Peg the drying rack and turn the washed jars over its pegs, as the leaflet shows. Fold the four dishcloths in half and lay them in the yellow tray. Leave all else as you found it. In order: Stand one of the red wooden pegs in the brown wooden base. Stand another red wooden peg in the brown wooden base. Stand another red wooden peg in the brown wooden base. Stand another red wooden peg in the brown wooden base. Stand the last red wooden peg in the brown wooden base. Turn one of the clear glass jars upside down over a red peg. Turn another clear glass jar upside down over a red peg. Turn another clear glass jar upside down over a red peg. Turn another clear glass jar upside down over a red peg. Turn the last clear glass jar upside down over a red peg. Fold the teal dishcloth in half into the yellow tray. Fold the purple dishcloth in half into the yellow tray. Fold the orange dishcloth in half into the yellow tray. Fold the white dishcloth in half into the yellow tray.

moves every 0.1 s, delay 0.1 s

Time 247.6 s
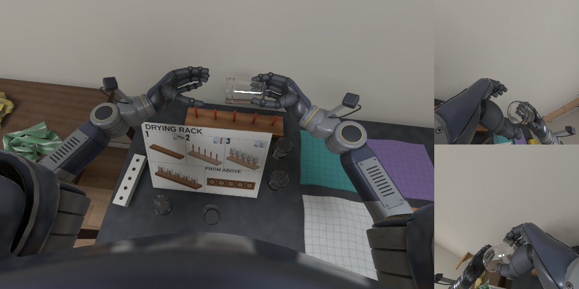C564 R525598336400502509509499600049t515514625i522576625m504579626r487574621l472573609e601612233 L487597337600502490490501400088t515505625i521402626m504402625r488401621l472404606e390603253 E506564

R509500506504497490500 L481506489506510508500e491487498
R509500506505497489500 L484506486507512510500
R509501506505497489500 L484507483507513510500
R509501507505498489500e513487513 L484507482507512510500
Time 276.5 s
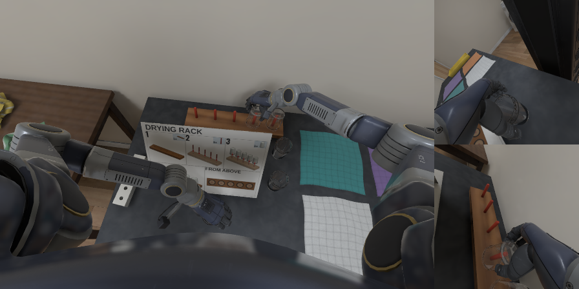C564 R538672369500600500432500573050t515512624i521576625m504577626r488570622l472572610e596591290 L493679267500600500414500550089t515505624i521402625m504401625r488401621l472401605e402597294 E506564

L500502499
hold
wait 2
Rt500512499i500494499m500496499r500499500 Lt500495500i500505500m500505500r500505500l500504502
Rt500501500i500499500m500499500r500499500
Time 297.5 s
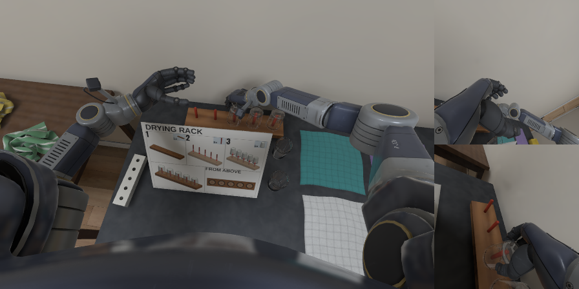C564 R517672371499600500432500574050t516514624i521578625m504580625r487574621l472590609e584588300 L479599339600500491491501400078t515500625i521407626m504407625r488406622l473408608e392605247 E506564

hold
hold
hold
hold
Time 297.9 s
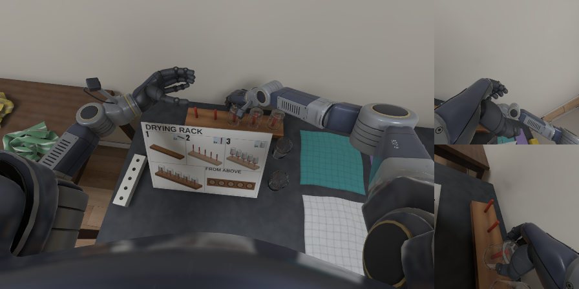C564 R517672371499600500432500574050t515514624i521577625m504580625r487574621l472590609e584588301 L479599339600500491491501400078t515500625i521407626m504407625r488406622l473408608e392605247 E506564

R501500499
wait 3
Rt500511499i500495500m500496500
Rt500501500i500499500m500499500r500499500
Rt500498500i500501500m500501500r500502500l500501499
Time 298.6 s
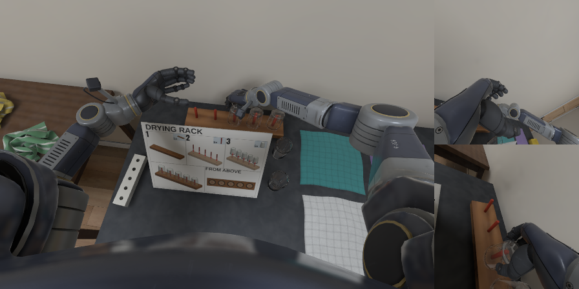C564 R517673371499600500432500574050t515514624i521578625m504581625r487574621l472590609e584588301 L479599339600500491491501400078t515500625i521407626m504407625r488406622l473408608e392605247 E506564

Rt500498500i500503500m500503500r500503500l500503499
Rt500497500i500504500m500504500r500505500l500505498
Rt500492500i500509500m500508500r500512500l500508497
Rt500490500i500512500m500508500r500515500l500508497
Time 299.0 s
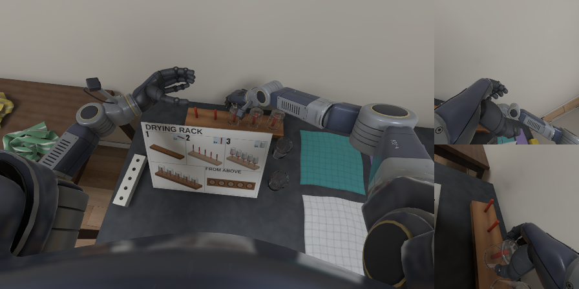C564 R517673371499600500432500574056t515511625i521581626m504584625r487577621l472592608e584588301 L479599339600500491491501400078t515500625i521407626m504407625r488406622l473408608e392605247 E506564

Rt500493500i500508500l500504498
Rl499500500
Rl500498501
Rl500498501
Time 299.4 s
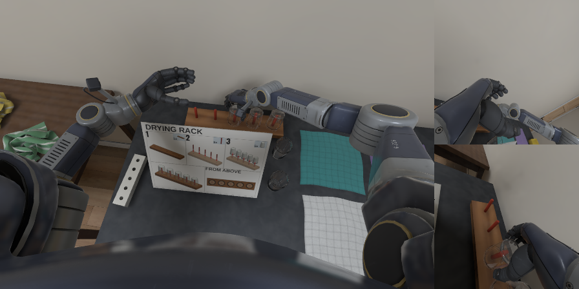C564 R517673371499600500432500574075t515502625i521592626m504591625r487591621l472595607e584588300 L479599339600500491491501400078t515500625i521407626m504407625r488406622l473408608e392605247 E506564

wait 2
R500491498e502492503
R500481499e506485504
R501470499e510480504
R502462498
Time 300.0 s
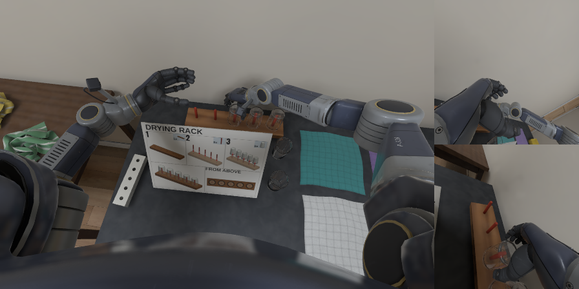C564 R517670371499600500432500574075t515502625i521592626m504591625r487592621l473593608e585585301 L479599339600500491491501400078t515500625i521407626m504407625r488406622l473408608e392605247 E506564

R506457495
R510457491500499500500t500495500i500505500m500505500r500506500l500504498
R522468482500497500500t500493500i500507500m500507500r500507500l499505498e527483487
R533482474499494500500e533488478
